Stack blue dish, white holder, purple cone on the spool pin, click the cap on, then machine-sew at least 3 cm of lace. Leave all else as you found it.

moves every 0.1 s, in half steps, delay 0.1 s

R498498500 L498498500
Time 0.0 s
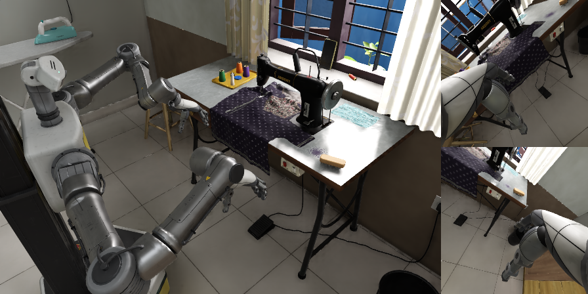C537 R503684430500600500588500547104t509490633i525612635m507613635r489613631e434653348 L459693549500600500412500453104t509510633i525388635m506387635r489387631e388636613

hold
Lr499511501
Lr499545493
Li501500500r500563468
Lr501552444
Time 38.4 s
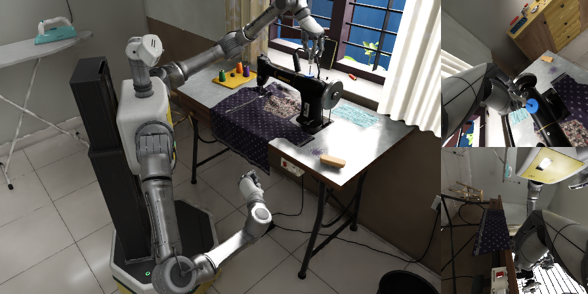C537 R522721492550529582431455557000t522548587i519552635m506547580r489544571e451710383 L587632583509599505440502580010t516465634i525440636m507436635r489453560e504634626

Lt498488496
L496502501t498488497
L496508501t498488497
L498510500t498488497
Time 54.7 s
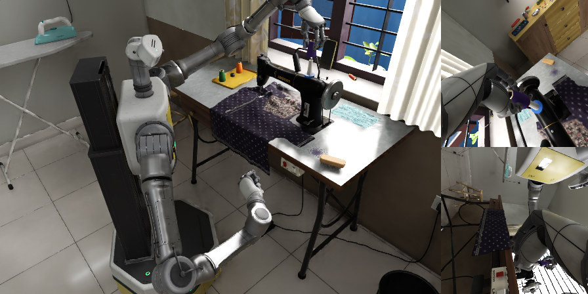C537 R522721492550529582431455557000t522548587i519552635m506547580r489544571e451710383 L587623584509599505441502580026t515470634i526428636m507427636r489454560e504627622

L498516500t497483495
L499528502t497484495
L499536502t497484495e498524517
L499542502t497484495
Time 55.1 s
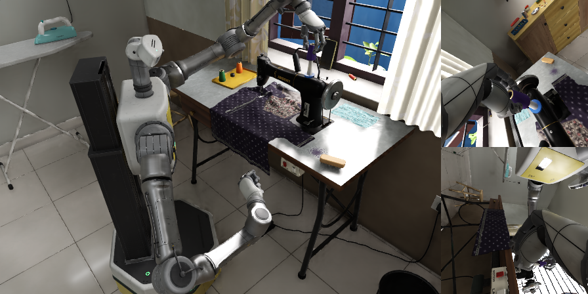C537 R522721492550529582431455557000t522548587i519552635m506547580r489544571e451710383 L587627584509599505441502580026t515470634i526428636m507427636r489454560e504630623

L496544501t497484495
L496544501t497484495
L496542501t497484496
L498536500t497484496
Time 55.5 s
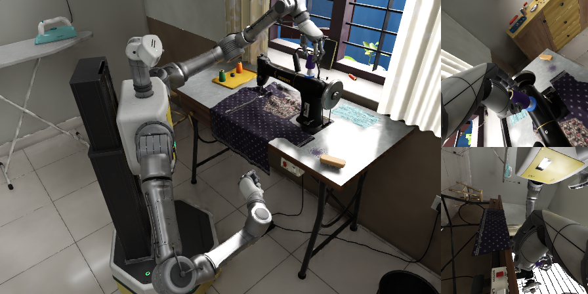C537 R522721492550529582431455557000t522548587i519552635m506547580r489544571e451710383 L587639584509599505441502580026t515470634i526428636m507427636r489454560e503639628

L499524502t497484496
L497516503t496483495
L496512501t496483495
L498508500t496484495
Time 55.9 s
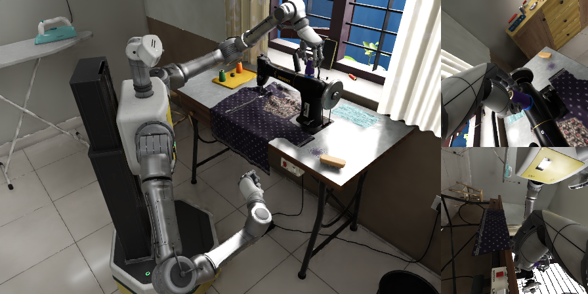C537 R522721492550529582431455557000t522548587i519552635m506547580r489544571e451710383 L587643584509599505441502580026t515470634i526428635m507427636r489454560e503642630

L498504500t496484495
Lt496484495m500508497
Lt496484496
Lt496484496
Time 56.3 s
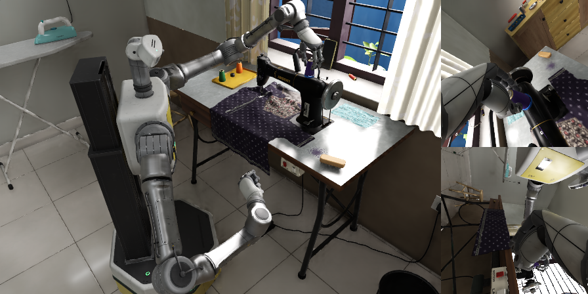C537 R522721492550529582431455557000t522548587i519552635m506547580r489544571e451710383 L587644584509599505441502580026t515470634i526428635m507427635r489454560e503643630

Lt496484495
Lt498491498i500504499m500504499
Lt500499500i500501500m500501500
Lt500501500i500499500m500499500
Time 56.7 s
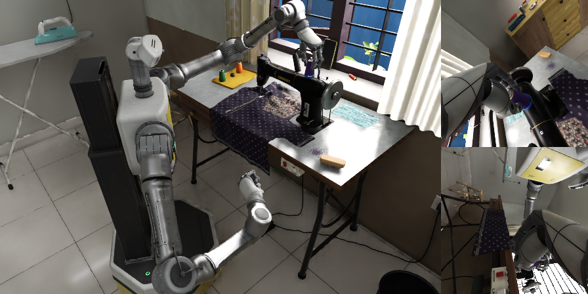C537 R522721492550529582431455557000t522548587i519552635m506547580r489544571e451710383 L587644584509599505441502580028t515471634i526428636m507427636r489454560e503643630

hold
Li500499500m500499500
Lt500501500i500498500m500499500
Lt499504500i500495500m500496500
Li500496500m500496500
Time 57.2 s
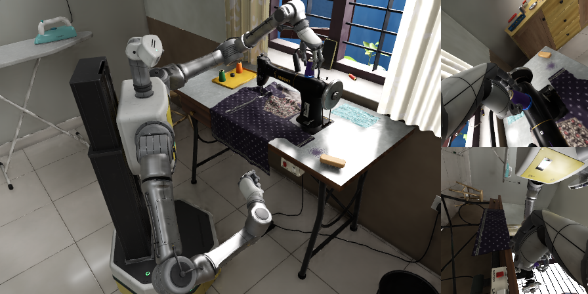C537 R522721492550529582431455557000t522548587i519552635m506547580r489544571e451710383 L587644584509599505441502580031t515473634i526426636m507425636r489454560e503643630

Lm500498500r500501503
Lr500501506
L497486503r500501506
L497460503r500501506
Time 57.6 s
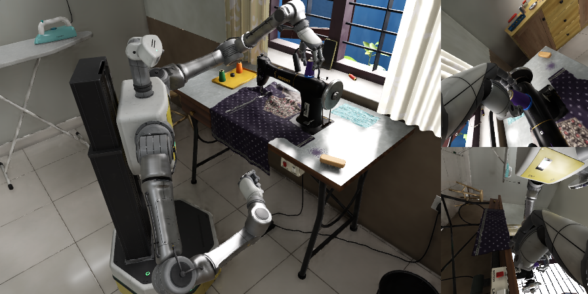C537 R522721492550529582431455557000t522548587i519552635m506547580r489544571e451710383 L587644584509599505441502580038t514476634i526422636m507422636r489455564e503643630

L487438507t500502500i500498500m500498500r500501505
L470430520500496500500r500501504
L448442539500494500500
L425470557499492502500r500501501
